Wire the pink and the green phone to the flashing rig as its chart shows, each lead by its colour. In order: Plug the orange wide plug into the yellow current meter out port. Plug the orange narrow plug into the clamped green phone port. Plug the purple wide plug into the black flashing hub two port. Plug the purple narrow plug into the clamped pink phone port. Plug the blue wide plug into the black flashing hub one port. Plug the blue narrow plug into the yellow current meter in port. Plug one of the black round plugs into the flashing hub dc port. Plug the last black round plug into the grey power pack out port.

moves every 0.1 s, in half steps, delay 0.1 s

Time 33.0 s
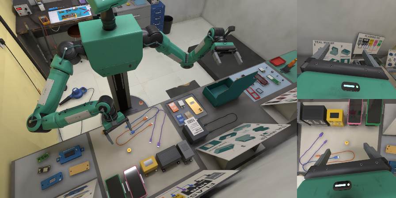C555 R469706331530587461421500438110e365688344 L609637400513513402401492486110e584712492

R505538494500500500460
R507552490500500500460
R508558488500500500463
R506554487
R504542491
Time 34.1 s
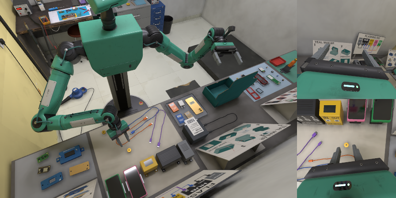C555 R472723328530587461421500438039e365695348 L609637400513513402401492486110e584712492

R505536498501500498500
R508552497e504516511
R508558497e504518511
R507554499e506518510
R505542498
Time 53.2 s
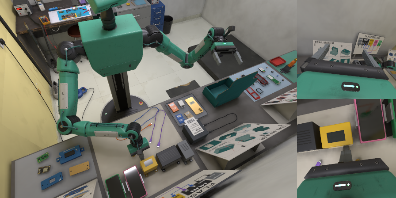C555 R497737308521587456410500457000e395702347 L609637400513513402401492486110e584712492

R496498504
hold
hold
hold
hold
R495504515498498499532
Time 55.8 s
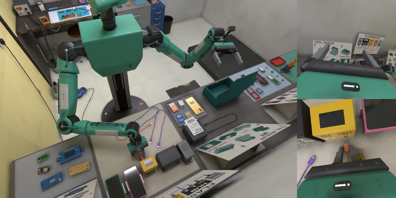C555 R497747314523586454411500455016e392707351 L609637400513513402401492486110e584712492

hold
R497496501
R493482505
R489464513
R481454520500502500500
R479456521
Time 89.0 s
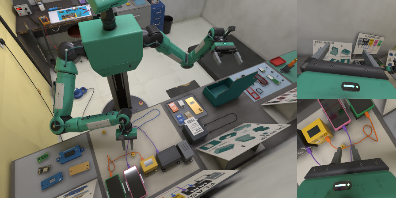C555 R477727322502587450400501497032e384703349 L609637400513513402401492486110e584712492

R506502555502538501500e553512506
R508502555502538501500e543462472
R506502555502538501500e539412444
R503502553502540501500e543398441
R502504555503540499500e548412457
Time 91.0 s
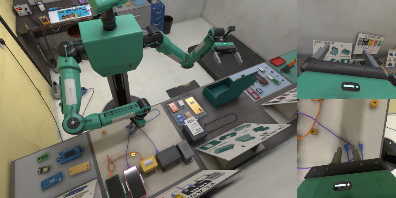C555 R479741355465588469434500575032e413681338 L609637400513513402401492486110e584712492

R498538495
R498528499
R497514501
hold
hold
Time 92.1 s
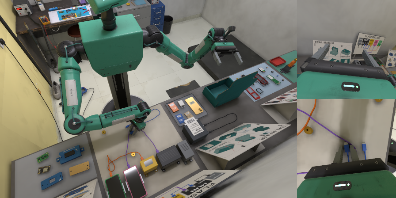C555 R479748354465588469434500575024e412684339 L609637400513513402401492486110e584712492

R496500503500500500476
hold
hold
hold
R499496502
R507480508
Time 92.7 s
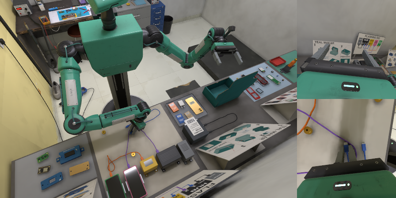C555 R479748354465588469434500576015e412684339 L609637400513513402401492486110e584712492

R517458515500498500500e524478496
R522442518500488500500e532442485
R521436512500476500500e533414478
R525444504500468500500e529412481
R530460493500464500500e527436491
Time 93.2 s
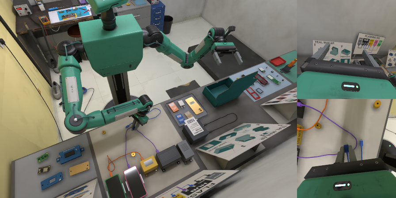C555 R484735358469588465426500567015e418674337 L609637400513513402401492486110e584712492

R538476486500464500500e522456495
R543484481501464498500
R544490479501464498500
R545492478501462498500
R545496478498462499500
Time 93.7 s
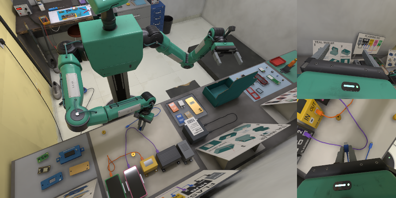C555 R495730353482588457408500538015e424662336 L609637400513513402401492486110e584712492

R545498478498462499500
R545500478501464498500e513480502
R545500478501464498500e508488502
R544500479501462498500e504504502
R544502479499462497500e504506502
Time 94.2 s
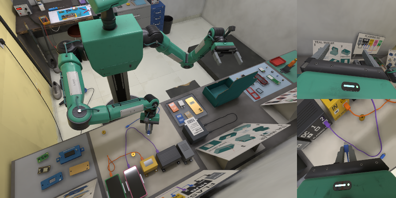C555 R508730347498588453400500505015e427657336 L609637400513513402401492486110e584712492

R543502477498464499500
R543504477500464500500
R539508475501462498500
R537512471499464497500
R529520463499468497500
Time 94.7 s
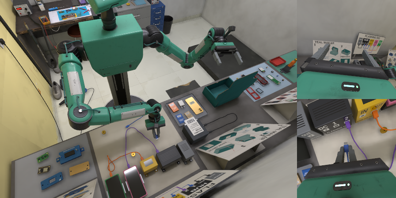C555 R520732340514588455404500471015e428658336 L609637400513513402401492486110e584712492

R525526459500474500500
R520520459500486500500e507508504
R516508468e507500504
R509500478501498498500
R504498488
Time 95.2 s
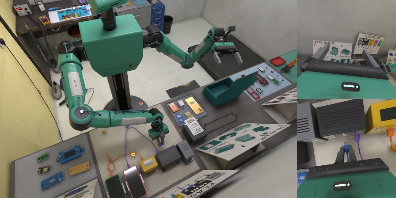C555 R527737330521588458410500456015e428659337 L609637400513513402401492486110e584712492

hold
hold
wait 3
R501498494496504500500
R505498489494506499500
R505498489
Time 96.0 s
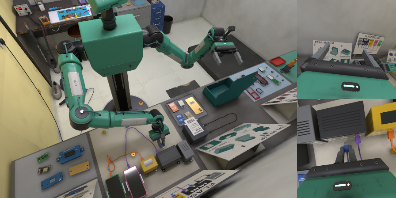C555 R527737329521588457410500457015e428660337 L609637400513513402401492486110e584712492

R504498491
R501498494
R500498496
R501498494
R502498492
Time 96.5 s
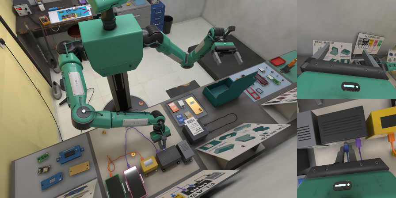C555 R529737326520587455409500458015e430660338 L609637400513513402401492486110e584712492

R504498488
R503498486
R504498482
R505498480
hold
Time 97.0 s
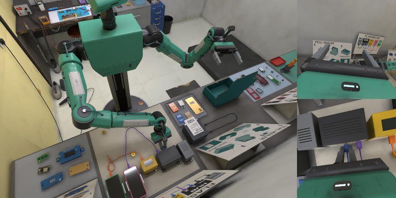C555 R529737325520588457409500458015e431661338 L609637401513513402401493486110e584712492

hold
R499498493
R497498496
R496498500
R495498502
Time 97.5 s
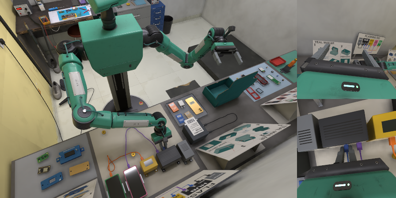C555 R530737324520588456409500458015e431661338 L609637400513513402401492486110e584712492

hold
hold
R496498500500502500512
R495494502
R492480512e499484497
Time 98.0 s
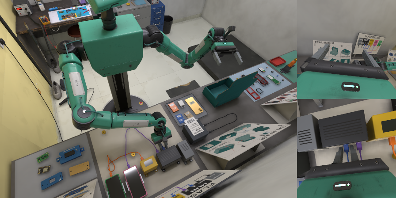C555 R530737324520587455409500459027e430661338 L609637400513513402401492486110e584712492

R486464524e498476495
R470456539500508500500e488472492
R455456549502518501500
R448468550502528501500
R448484546504534502500
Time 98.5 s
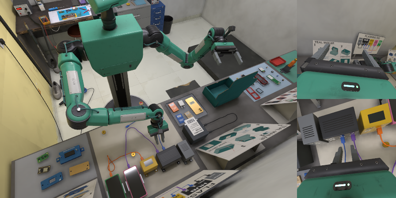C555 R523728333516587454406500467027e427655336 L609637400513513402401492486110e584712492

R448494541504536502500
R446500540504538502500e500504500
R446502540504538502500e494510499
R446502540504536500500e496514500
R446504540504536500500
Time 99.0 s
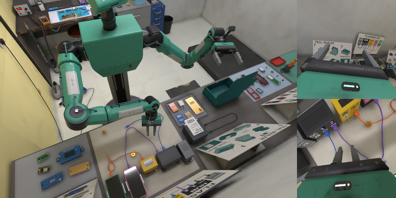C555 R509727343500589454400500500027e425656335 L609637400513513402401492486110e584712492

R446504540504536500500
R448502541504538500500
R446502540502538501500
R446504540503536499500
R446504540503536499500
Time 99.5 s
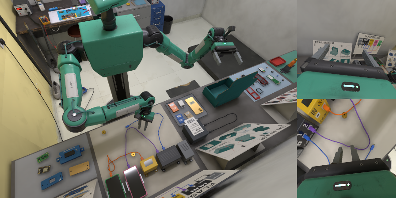C555 R495729354486590460406500533027e421661335 L609637400513513402401492486110e584712492

R446504540503536499500e484522501
R446506540503536499500e482520500
R446510540503536499500
R447516539503536499500
R447526530504534497500
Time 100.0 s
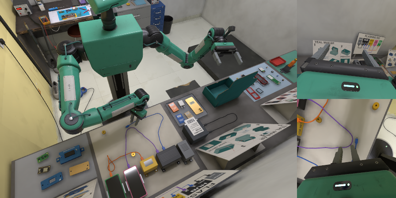C555 R481731364476592469422500562027e416668335 L609637400513513402401492486110e584712492

R448536523504528497500
R461542512503518499500
R475540501500508500500
R488524496
hold
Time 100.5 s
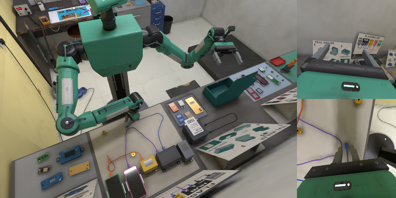C555 R472741367472593475434500575027e407677336 L609637400513513402401493486110e584712492

R497498501500500500500
hold
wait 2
R481510506500506500500e482518505
R466520510500512500500e462550514
R467526508e462552517
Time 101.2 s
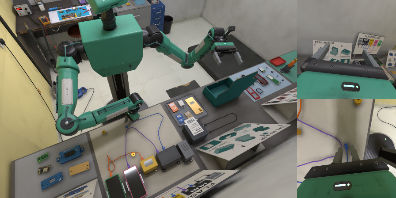C555 R470742368471593476436500577027e406679336 L609637400513513402401492486110e584712492

R479524505
R488512507
R489504513e489520508
R487502518e487530513
R484500519e487530513
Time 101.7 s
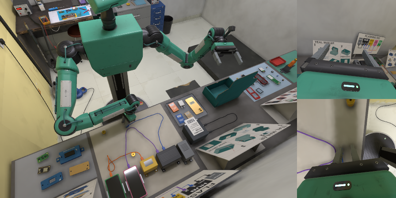C555 R465746369470593476439500579027e399688339 L609637400513513402401492486110e584712492

R485500517e488526512
R488500514e492524512
R504486506
R518470500
R531470495
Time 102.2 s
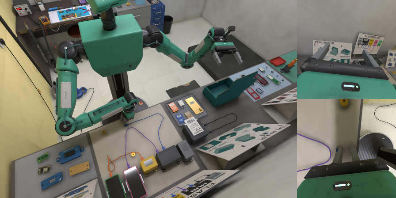C555 R463745373470593477439500579027e398694342 L609637400513513402401493486110e584712492

R535480493
R521490495
hold
hold
hold
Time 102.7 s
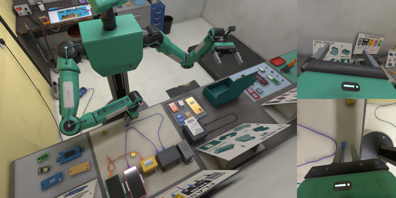C555 R470741372470593477439500579027e403692342 L609637400513513402401492486110e584712492

hold
hold
R500510491501512498496e492514507
R498518481501520498500e484528514
R496516485503516499500e488522512
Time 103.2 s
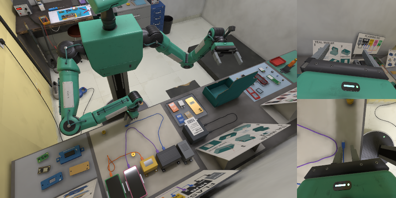C555 R470742371470593478441500581023e403693342 L609637400513513402401492486110e584712492

Re496508504
R500498500
hold
hold
hold
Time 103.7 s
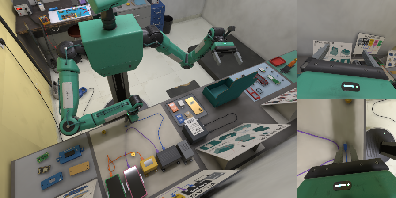C555 R470744369469593481447499585023e401696344 L609637400513513402401492486110e584712492

R497508496504506488500
R498518495509512478500
R496524496508510484500
R496524498
R500514500
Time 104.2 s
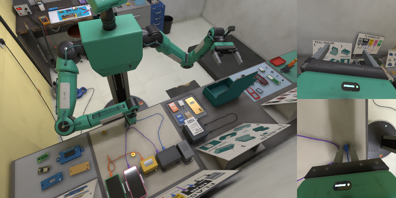C555 R469748368477597487452500588023e394698345 L609637400513513402401493486110e584712492

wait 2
R499506502
hold
R499504502
R497502501501500498477
R498500499
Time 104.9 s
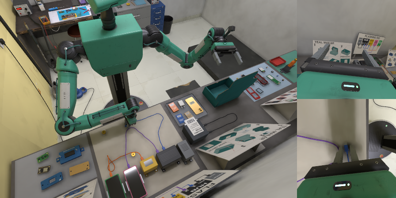C555 R470748367477596487452501588023e394699345 L609637400513513402401492486110e584712492

R497500501
hold
R497496501
R497476501500498500500
R499452497500494500500
R504440491500482500500
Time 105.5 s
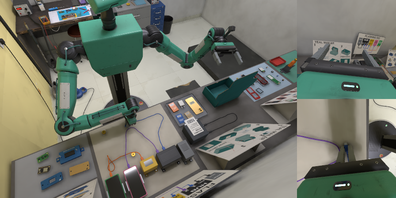C555 R470746367478597487452501588011e394698345 L609637400513513402401492486110e584712492

R512440481500470500500e518442469
R517452475500464500500e519426462
R520464470500464500500e515434470
R521476466500464500500e511458483
R525482463500462500500e508470488
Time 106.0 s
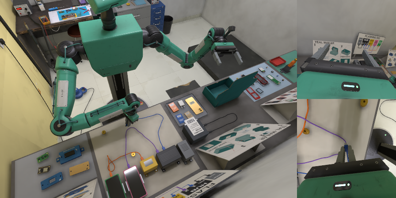C555 R473733362481597482431500572011e397684338 L609637400513513402401492486110e584712492

R526488461500462500500e507472490
R526492461500462500500e507472490
R526496461501462498500
R528498462499462497500
R527500460498462499500
